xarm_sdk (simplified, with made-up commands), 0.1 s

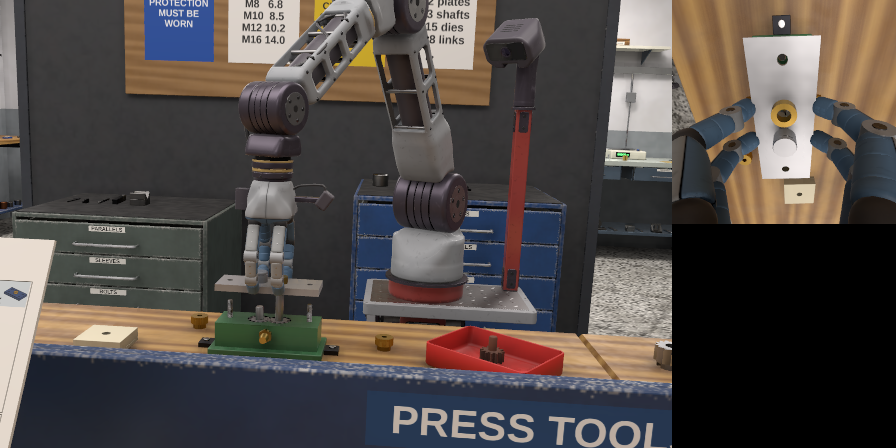R 771 -256 108, 1 0 -100, 100 0 1, 51, tips 19 -33 146, 18 34 146, -18 34 146, -18 -33 146. Camera 1750 -81 363, -98 -8 -17, -9 100 3
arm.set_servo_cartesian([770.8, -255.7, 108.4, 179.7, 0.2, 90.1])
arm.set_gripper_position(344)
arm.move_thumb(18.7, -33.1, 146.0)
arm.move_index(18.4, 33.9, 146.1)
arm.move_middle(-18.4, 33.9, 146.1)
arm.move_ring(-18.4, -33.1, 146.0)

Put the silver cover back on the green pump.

arm.set_servo_cartesian([769.8, -255.9, 103.4, 179.7, 0.2, 90.1])
arm.set_gripper_position(247)
arm.move_thumb(18.6, 0.4, 133.3)
arm.move_index(18.4, -13.9, 124.4)
arm.move_middle(-18.4, -13.8, 124.4)
arm.move_ring(-18.4, 13.5, 124.3)
